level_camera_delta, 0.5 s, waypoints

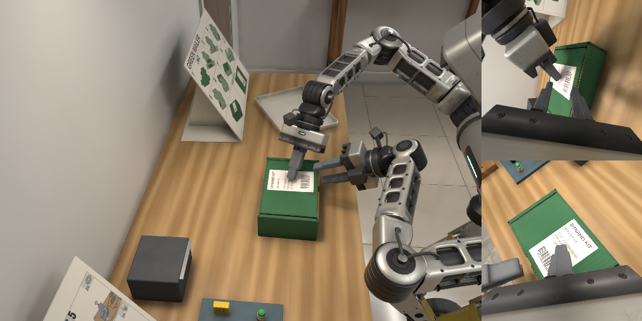R 105 739 820, -31 81 -50, -85 0 53, 0. L 176 714 793, -81 49 33, 49 87 -10, 35. Base. Camera 1688, -2 64 77, 100 3 0

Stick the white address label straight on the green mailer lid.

R539499493500500499501 L504447472501534500535 B500500500
